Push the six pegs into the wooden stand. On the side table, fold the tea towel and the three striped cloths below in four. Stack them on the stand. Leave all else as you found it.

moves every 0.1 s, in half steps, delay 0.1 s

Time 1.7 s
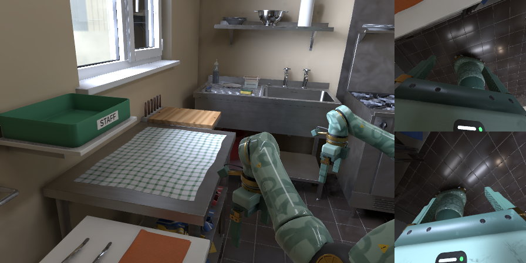C520 R623623481500600500572500569110e684590449 L536620396500600500572500570110e553581328

hold
B500499500
B501498501
B503495501
R500500500 L500500500 B504492502
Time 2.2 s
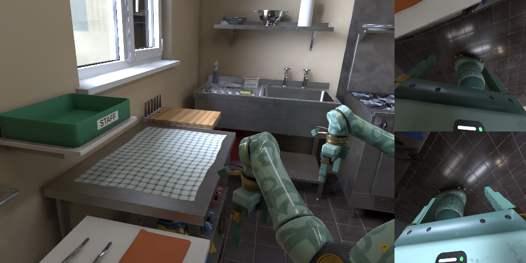C520 R623623482500600500572500570110e684590450 L536619396500600500572500570110e553581328

B505490503
B507487503
B508485504
R501500501 B509482505
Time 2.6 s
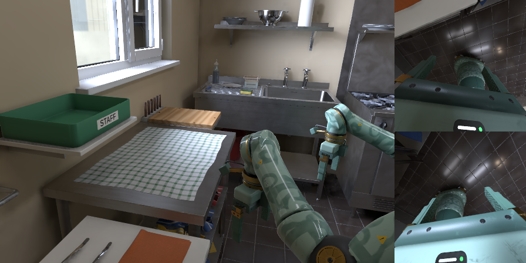C520 R624623486500600501571500570110e685590454 L538620401500600500571500570110e555581332

B511480505
B512477506
B513475506
B515473507
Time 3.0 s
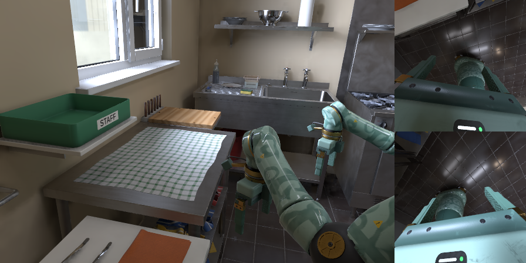C520 R625623496500600500570500571110e687590464 L540620409500600500570500572110e558581340

B516471508
B516468508
B518466509
B519464510
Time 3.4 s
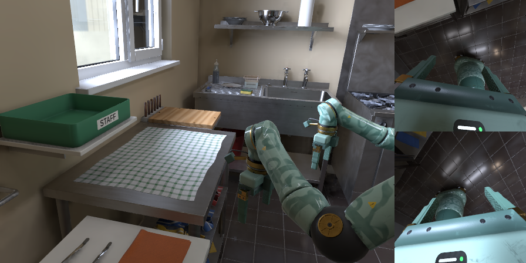C520 R626623509500600500568500573110e689590478 L544620420500600500568500573110e563581351

B520462510
B521460510
B522459511
B523457511
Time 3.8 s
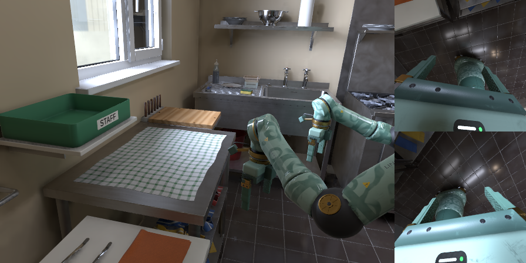C520 R627623526500600500566500575110e691590497 L547620435500600500566500575110e569581366

B524454512
B525453512
B526452513
B527450513
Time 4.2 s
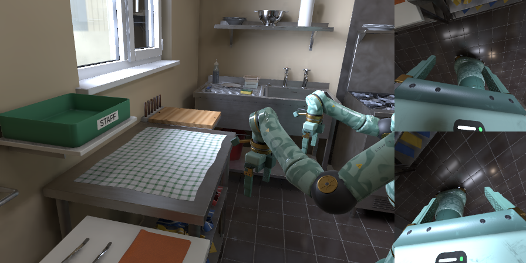C520 R628623547500600500563500577110e692590519 L552620452500600500563500578110e575581384

B528449513
B528448514
B528447514
B529445514
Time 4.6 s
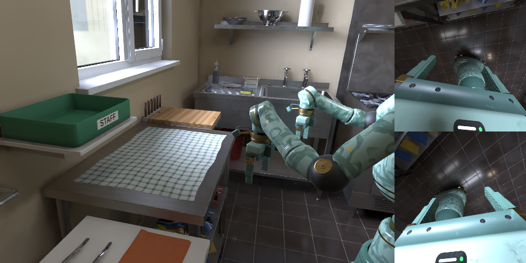C520 R627624570500600500560500580110e693590545 L555620472500600500560500580110e582581405

B530444514
B530444515
B531443515
B531442515
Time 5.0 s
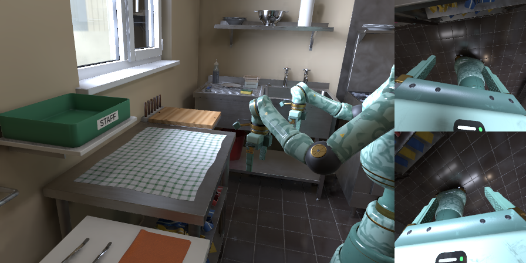C520 R626623594500600500556500583110e693590572 L558620494500600500556500583110e588581427

B531441515
B532441516
B532442516
B532441515
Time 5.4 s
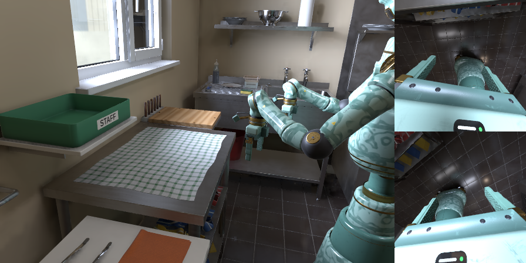C520 R624623620500600500552500585110e691590601 L561619517500600500552500585110e593581451

B532440515
B532441516
B532441516
B532441515
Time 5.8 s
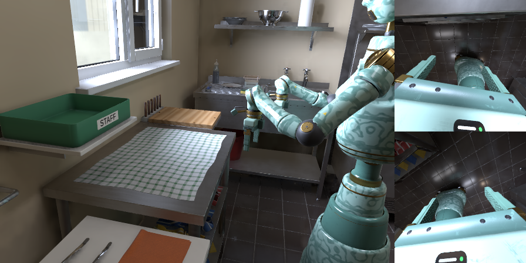C520 R620623646500600500548500588110e688590630 L562620540500600500548500588110e597581476

B531442515
B531442515
B531442515
B530443515
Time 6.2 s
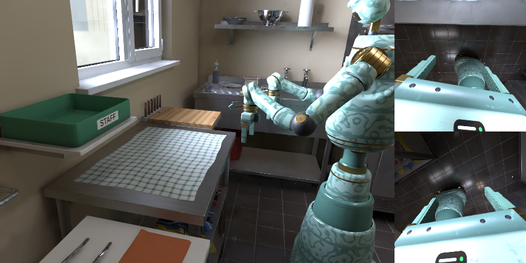C520 R615623672500600500544500590110e684590659 L562620563500600500544500590110e600581501

B530444515
B530445514
B529446514
B528447514
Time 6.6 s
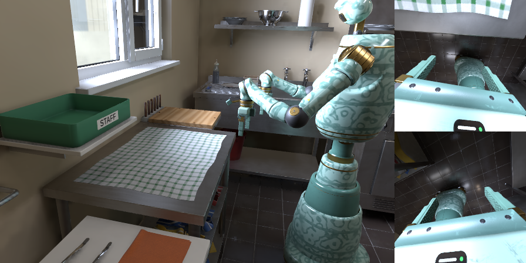C520 R609623696500600500540500592110e679590686 L561620584500600500540500592110e602581525

B528448514
B527449513
B526451513
B525453512
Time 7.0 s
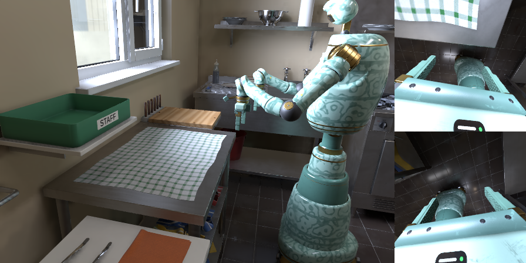C520 R603624718500600500536500593110e673590712 L559620605500600500536500593110e603581547

B525454512
B524456512
B522458511
B521459510
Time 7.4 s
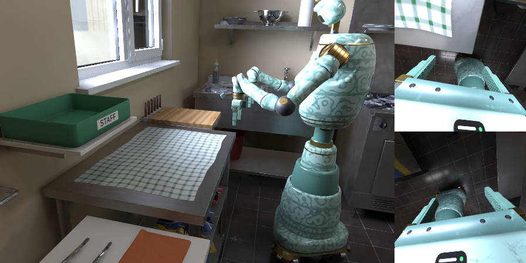C520 R596624737500600500533500594110e666590734 L557620622500600500533500594110e603581566

B521461510
B520463510
B519465509
B517468508
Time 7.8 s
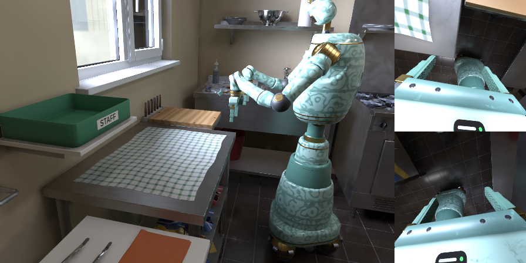C520 R590624753500600500530500595110e661590752 L555620637500600500530500595110e602581583

B516470508
B515472508
B514474507
B512476506
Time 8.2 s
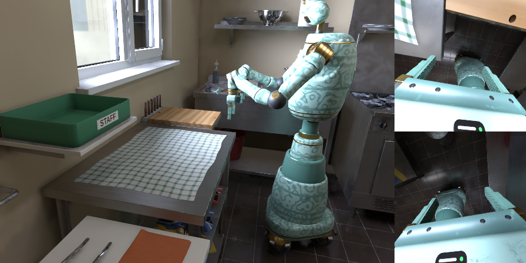C520 R586623764500600500528500596110e655590766 L553620647500600500528500596110e601581596

B511479505
B510481505
B509484504
B507486504
